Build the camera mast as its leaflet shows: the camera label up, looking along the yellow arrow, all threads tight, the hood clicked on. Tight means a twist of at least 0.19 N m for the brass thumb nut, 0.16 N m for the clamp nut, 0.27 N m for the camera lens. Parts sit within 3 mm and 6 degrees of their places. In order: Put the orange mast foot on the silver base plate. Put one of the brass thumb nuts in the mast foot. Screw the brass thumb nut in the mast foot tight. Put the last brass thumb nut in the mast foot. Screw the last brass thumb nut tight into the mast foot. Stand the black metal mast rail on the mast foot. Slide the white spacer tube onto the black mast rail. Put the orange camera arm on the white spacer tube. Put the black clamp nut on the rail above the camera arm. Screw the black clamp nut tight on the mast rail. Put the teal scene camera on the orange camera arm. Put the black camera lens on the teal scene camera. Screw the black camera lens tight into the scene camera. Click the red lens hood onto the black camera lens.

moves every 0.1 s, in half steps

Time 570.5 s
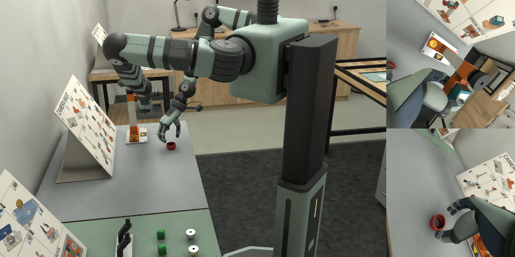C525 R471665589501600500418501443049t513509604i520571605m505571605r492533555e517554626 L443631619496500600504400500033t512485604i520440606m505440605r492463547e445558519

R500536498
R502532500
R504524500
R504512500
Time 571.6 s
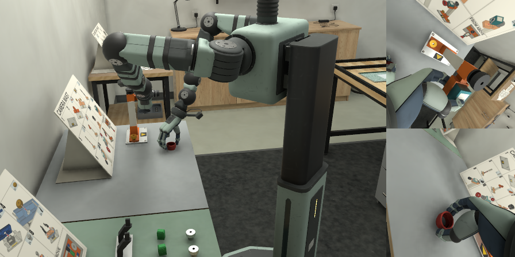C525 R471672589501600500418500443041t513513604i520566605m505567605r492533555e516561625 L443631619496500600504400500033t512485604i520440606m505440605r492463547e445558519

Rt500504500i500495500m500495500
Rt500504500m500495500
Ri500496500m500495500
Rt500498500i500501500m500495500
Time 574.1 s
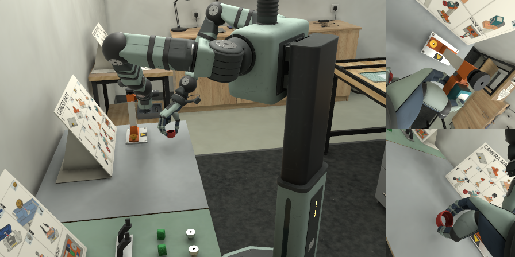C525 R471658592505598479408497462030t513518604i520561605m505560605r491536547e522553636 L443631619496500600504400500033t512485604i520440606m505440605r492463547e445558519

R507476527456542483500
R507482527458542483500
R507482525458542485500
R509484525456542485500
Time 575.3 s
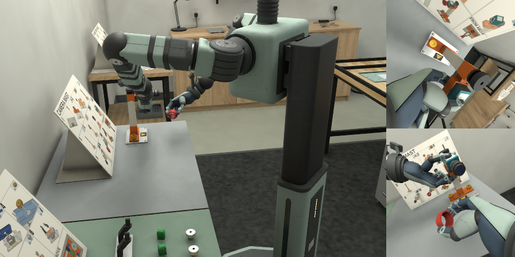C525 R475646607472537411418539542030t513518604i520561605m505560605r491536547e551569663 L443631619496500600504400500033t512485604i520440606m505440605r492463547e445558519

R510486519458542485500
R510486519458542485500
R510486519458542485500
R510484517458542485500
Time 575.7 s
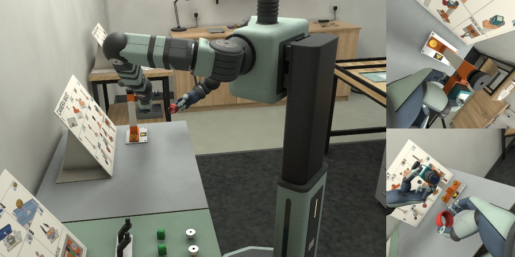C525 R476642612447514417440563549030t513518604i520561605m505560605r491536547e559573667 L443631619496500600504400500033t512485604i520440606m505440605r492463547e445558519

R510484517456542485500
R510484517456540485500
R512484517458540483500e529508507
R510482515458542483500e529506507
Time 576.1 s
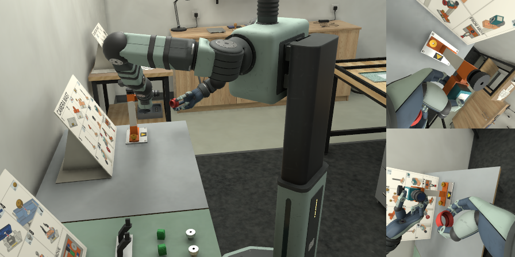C525 R477638617424497436463584540030t513518604i520561605m505560605r491536547e566575669 L443631619496500600504400500033t512485604i520440606m505440605r492463547e445558519

R510484515458542485500e519504504
R508484515458542485500e510496503
R504482514458542485500e508492503
R497480512458542483500
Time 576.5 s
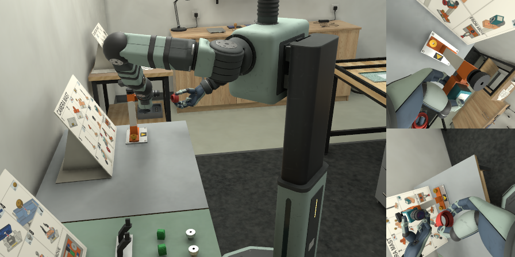C525 R478635622407491466484597519030t513518604i520561605m505560605r491536547e570575669 L443631619496500600504400500033t512485604i520440606m505440605r492463547e445559519

R489482509462536484500
R478484505471528489500
R472488501483518494500
R478494499494508497500
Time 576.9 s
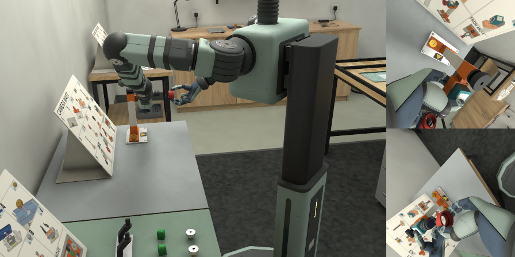C525 R473632624401495488495600500030t513518604i520561605m505560605r491536547e565571669 L443631619496500600504400500033t512485604i520440606m505440605r492463547e445559519

R484496498
R490498499
R494498499
R496498498 Li498521493
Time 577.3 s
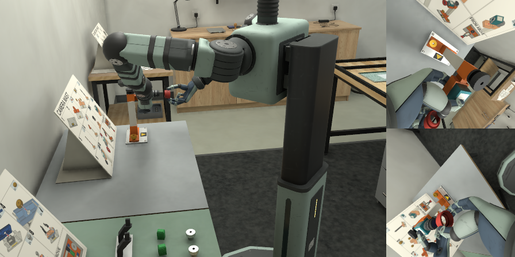C525 R470631624401495489495600499030t513518604i520561605m505560605r491536547e562570668 L443631619496500600504400500033t512485604i520440606m505440605r492463547e445559519

R498500496
hold
R500498498
hold
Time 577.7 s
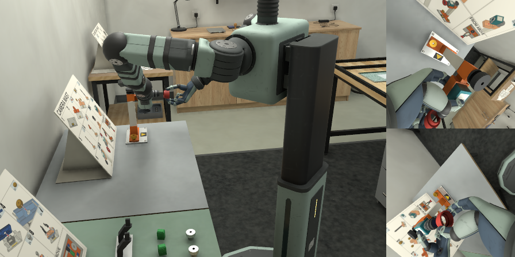C525 R469632624401495489495600499030t513518604i520561605m505560605r491536547e561570667 L443631619496500600504400500033t512485604i521440606m505440605r492463547e445559519

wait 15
Lt503466489
hold
hold
Lt503466488
hold
R498496500500498498500
R494494503500496496500
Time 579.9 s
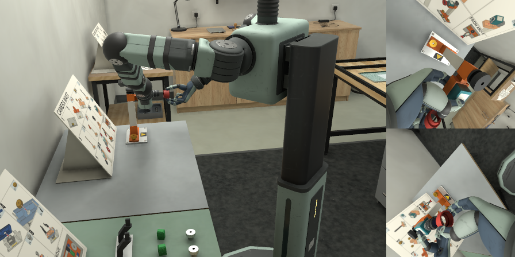C525 R469631624401496488496600499030t513518604i520561605m505560605r491536547e561570667 L443631619496500600504400500033t512486604i521440606m505440605r492463547e445559519

R495492505499496494500
R494492503
R492496499
R492498497
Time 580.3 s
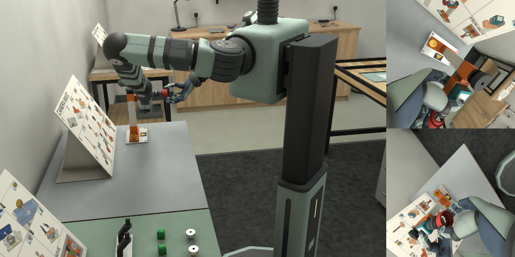C525 R466630624401498487498600499030t513518604i520561605m505560605r491536547e560567667 L443631619496500600504400500033t512486604i521440606m505440605r492463547e445559519

R492498497
R492498497
R492498497
R492498497
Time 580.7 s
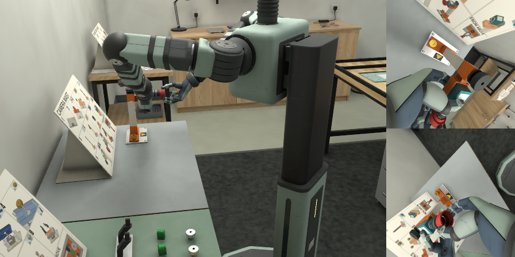C525 R464630624401498487498600499030t513518604i520561605m505560605r491536547e558567666 L443631619496500600504400500033t512486604i521440606m505440605r492463547e445559519

R492498497
R490498497
R492498497
R494498499
